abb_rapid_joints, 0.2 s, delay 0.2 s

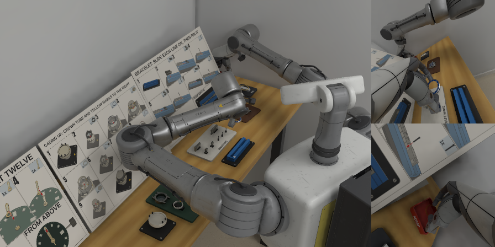R joints 69 43 -39 51 70 -64 -28, 877 -371 34, 13 -16 -98, 79 62 0, 15, tips 16 29 122, 18 72 124, 7 48 73, -11 45 65. L joints 82 27 -66 116 58 -73 52, 539 -157 83, 1 -1 -100, -59 81 -2, 23, tips 15 -22 123, 18 -74 123, 7 -48 68, -11 -47 60. Torso joints 619. Base. Camera -513 848 1120, 65 -49 -59, -60 -80 0
T_ROB_R: MoveAbsJ [69.0,42.9,-38.6,51.4,69.9,-64.5,-28.0], vmax, fine, tool0;
T_ROB_R: g_MoveTo 15.0;
T_ROB_R: Set_thumb [16.1,28.6,122.5];
T_ROB_R: Set_index [18.0,71.6,124.2];
T_ROB_R: Set_middle [6.6,48.0,72.6];
T_ROB_R: Set_ring [-10.7,44.9,64.7];
T_ROB_L: MoveAbsJ [81.7,26.7,-65.8,115.8,58.1,-72.9,52.2], vmax, fine, tool0;
T_ROB_L: g_MoveTo 23.2;
T_ROB_L: Set_thumb [14.9,-21.9,122.5];
T_ROB_L: Set_index [17.9,-74.3,123.1];
T_ROB_L: Set_middle [6.7,-48.3,67.7];
T_ROB_L: Set_ring [-10.9,-47.1,60.3];
Set_torso [618.6];
Set_base [0.0,0.0,0.0];

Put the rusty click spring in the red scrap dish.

T_ROB_R: MoveAbsJ [68.6,43.1,-38.5,52.2,69.8,-64.6,-27.5], vmax, fine, tool0;
T_ROB_R: g_MoveTo 0.0;
T_ROB_R: Set_thumb [17.0,32.6,121.5];
T_ROB_R: Set_index [18.0,66.8,122.2];
T_ROB_R: Set_middle [6.7,48.0,72.7];
T_ROB_R: Set_ring [-10.7,44.9,64.6];
T_ROB_L: g_MoveTo 8.2;
T_ROB_L: Set_thumb [14.9,-30.7,120.7];
T_ROB_L: Set_index [19.0,-66.7,120.5];
T_ROB_L: Set_middle [6.7,-48.3,67.6];
T_ROB_L: Set_ring [-10.9,-47.2,60.3];
Set_base [0.1,0.1,0.0];
